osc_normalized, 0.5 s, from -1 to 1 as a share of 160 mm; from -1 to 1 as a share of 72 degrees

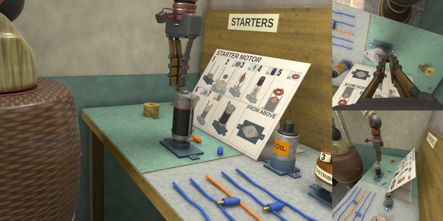R 485 14 197, 0 0 -100, -33 94 0, 11. Camera 61 -741 347, 44 86 -27, 90 -44 6

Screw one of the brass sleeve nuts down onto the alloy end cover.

[-0.004, -0.004, -0.001, -0.007, -0.007, -0.790, 0.94]
